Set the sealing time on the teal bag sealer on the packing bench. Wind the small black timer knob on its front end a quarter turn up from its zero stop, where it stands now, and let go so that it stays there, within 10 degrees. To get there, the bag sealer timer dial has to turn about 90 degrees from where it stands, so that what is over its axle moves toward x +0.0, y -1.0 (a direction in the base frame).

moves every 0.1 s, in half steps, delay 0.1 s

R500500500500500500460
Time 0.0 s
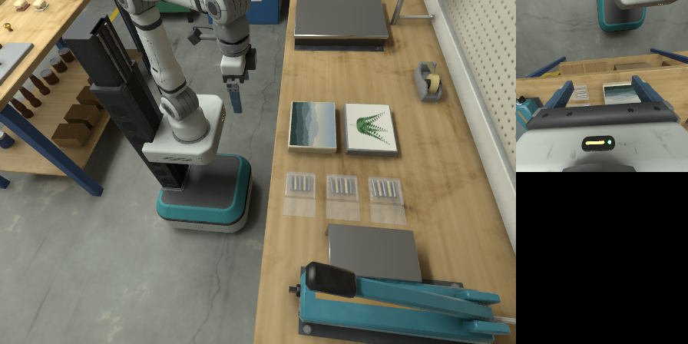C558 R481626388499600500512500599110e414586449

R501506486499500494460
R505516462498500483460
R507528434498500475460
R508538412495500468460
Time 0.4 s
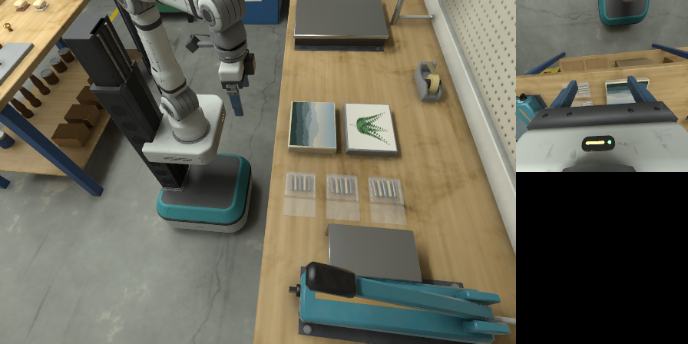C558 R481628384507600500512500599090e414586449

R507544399496500464460
R506544395494500464460
R504546394494500464463
R503546396494500464500
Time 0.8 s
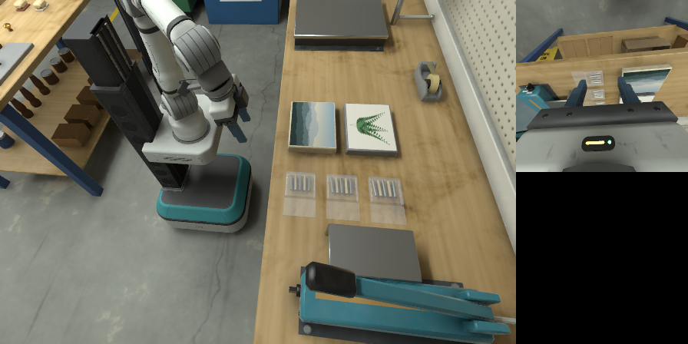C558 R483637364530595497511499599054e416587445

R501546396494502462500
R501546396494502462500
R499546395494500464500
R499546395494500464500
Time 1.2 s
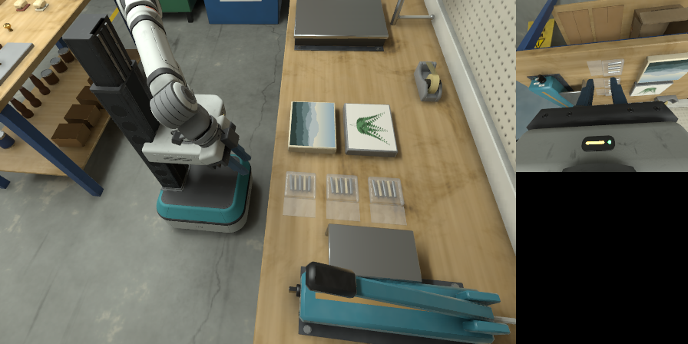C558 R483646343554584494512499599030e419588435

R501546398494500464500
R501546398494500464500
R503546398494500464500
R503546398494502462500
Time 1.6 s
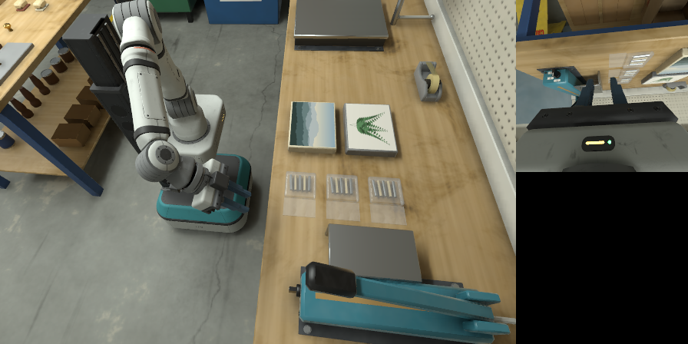C558 R484655322573568492511500599030e421592417

R505546399496502462500
R507544399496500462500
R511544400494500464500
R516546401494500464500
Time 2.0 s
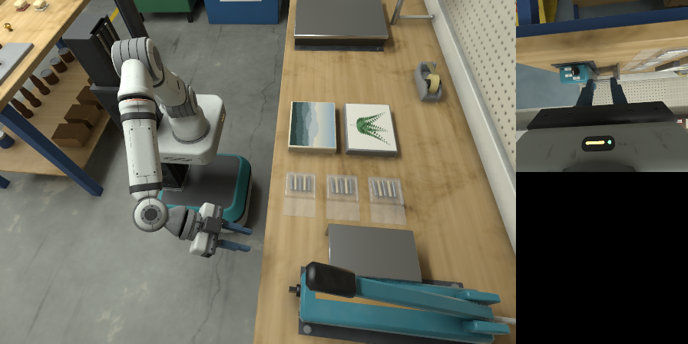C558 R485664302588546490511500599030e421602396

R523542409494502464500
R533538419496502462500
R538524441495500466500
R541514464496500472500
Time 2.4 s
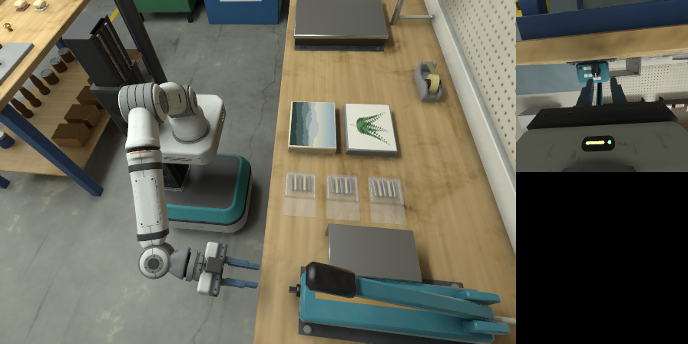C558 R490672284597522489512500599030e422619376

R532504485498500483500
R517500496
hold
hold
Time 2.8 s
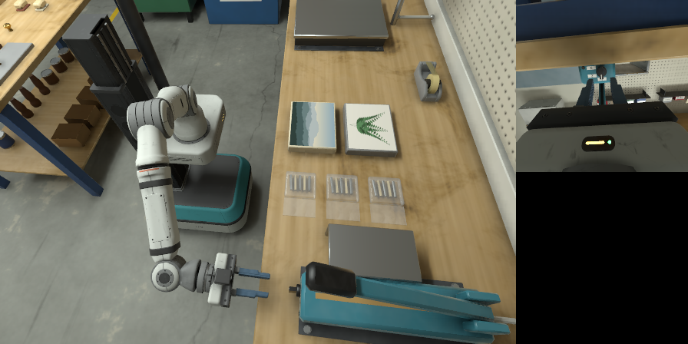C558 R495674280599512489511500599030e425627370

R502500500
R513502497
R528502494
R543504493
R548502495500498498494
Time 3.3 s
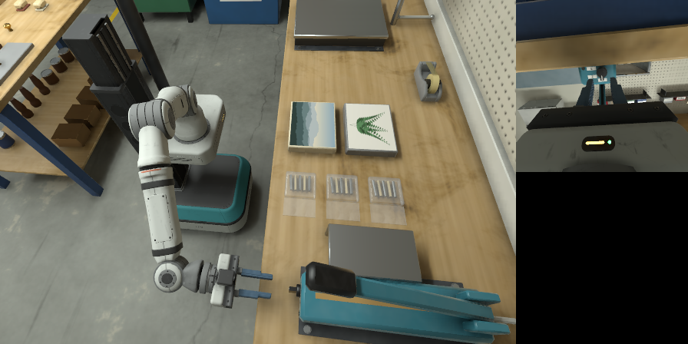C558 R498674280599513489512500599030e426628370

R545502494
R536504494500500500500
R527502498
R517502498
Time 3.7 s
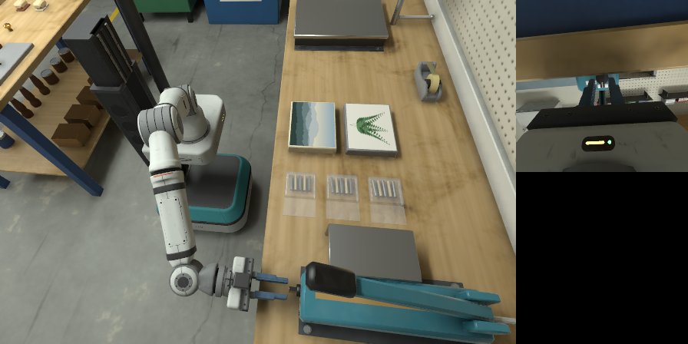C558 R507675279599512489511500599024e431631368

R509502498
hold
hold
R500498502500500500476
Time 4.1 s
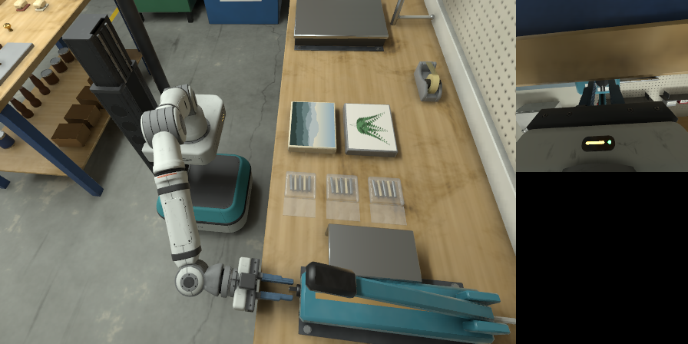C558 R509675278599512489511500599024e432632368

hold
hold
hold
hold
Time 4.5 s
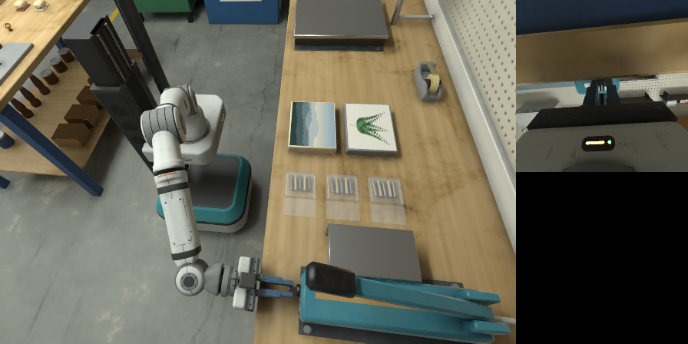C558 R509675278599512489511500599010e432631368

R500500500
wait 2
R500500500513500499500
R500500500534504495500
R500500500561508493500
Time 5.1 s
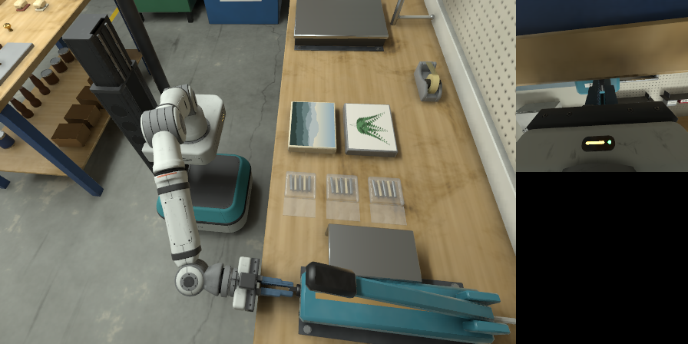C558 R509675278599512489511498599009e432632368

R500500500587512489500
R500500500603514489500
R500500500612516487500
R500500502614516487500
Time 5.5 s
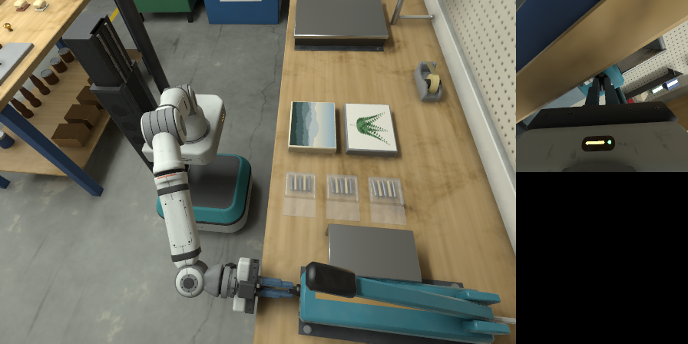C558 R509675278599512490515446583009e432632367

R500500502611516489500
R500500502599514490500
R500500502579510494500
R500498502552506496500
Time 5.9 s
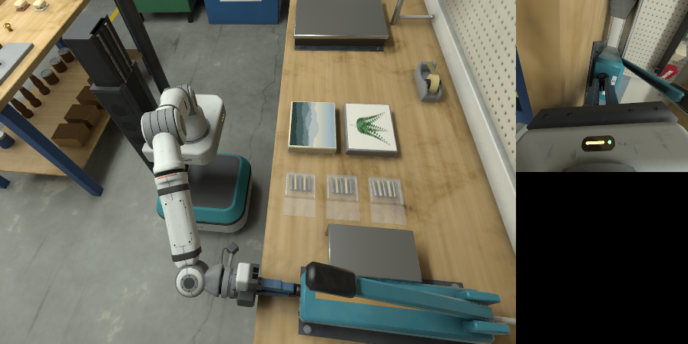C558 R509675278599511490513403522010e432632368

R500498502525504500500
hold
hold
R500498500500500500500
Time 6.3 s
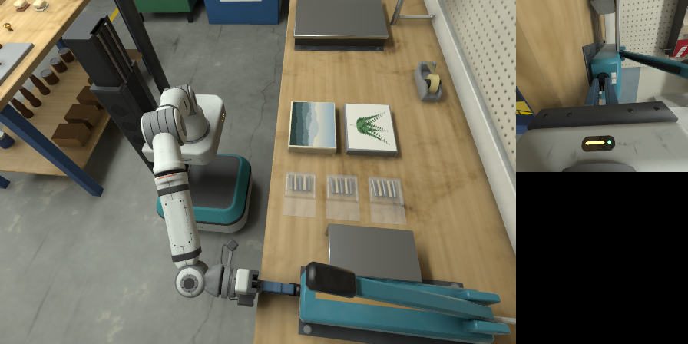C558 R509675278599512490512401498010e432632367

hold
hold
hold
R500498500500500500514
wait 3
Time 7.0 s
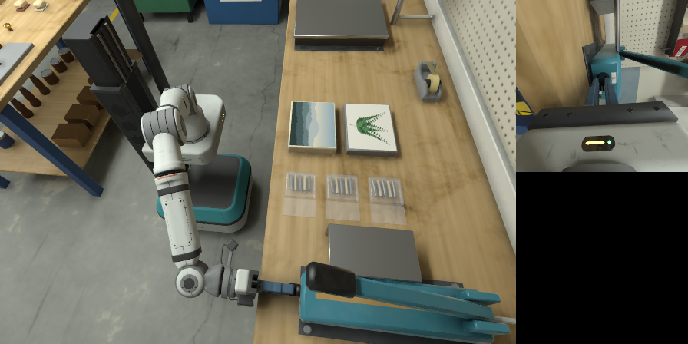C558 R509675278599511490511401498019e432632367

hold
hold
R500500502500500500506
R489500502500500502500
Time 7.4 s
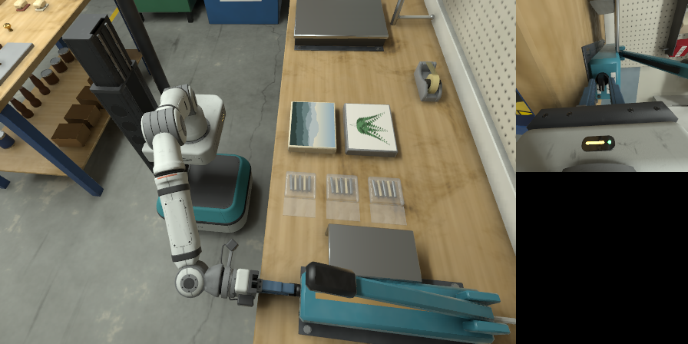C558 R509675278599511490511401498028e432632367

R474496504498502502540
R452488505498502502540
R435478508500500500540
R421466506500500500540
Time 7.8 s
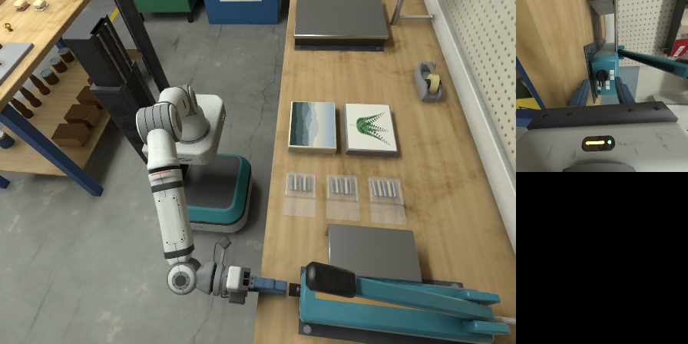C558 R503673279599512489512401499052e429630369

R418458510500500500540
R424450509500500500540
R432450509500498500535
R450458505
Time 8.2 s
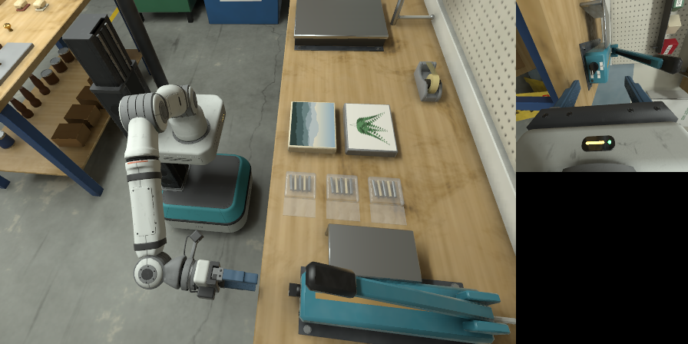C558 R487665281599512489512401498088e421623372

R464466504500500500500
R481480502
hold
hold
